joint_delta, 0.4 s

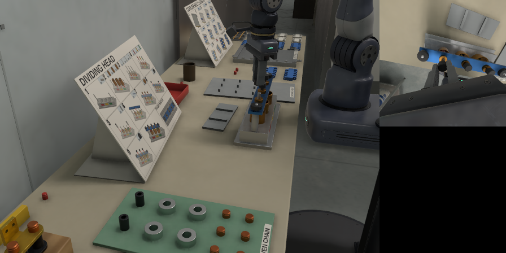R joints -40 14 103 0 63 10, 328 220 181, 1 0 -100, 49 -87 1, 20. Torso joints 548. Base. Camera 229 1251 551, 25 -85 -46, -96 -28 -1

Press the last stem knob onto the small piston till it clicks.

R500504500501496500492 B500500500
